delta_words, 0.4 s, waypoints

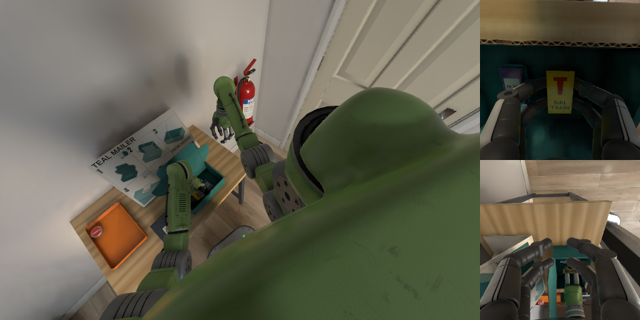R -91 641 489, -13 98 -16, 77 0 -64, 22, tips 18 -19 147, 18 18 147, -18 19 147, -18 -19 147. L -227 800 255, 0 100 0, -64 0 -77, 34, tips 18 25 146, 18 -25 146, -18 -25 146, -18 25 146. Base. Camera 820, 0 87 49, 100 0 0

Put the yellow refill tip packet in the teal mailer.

R right 0 tipaway 0t500500500i500500500m500500500r500500500 L near 1 tipaway 0 open 8t500505500i500495500m500495500r500505500 B500500500
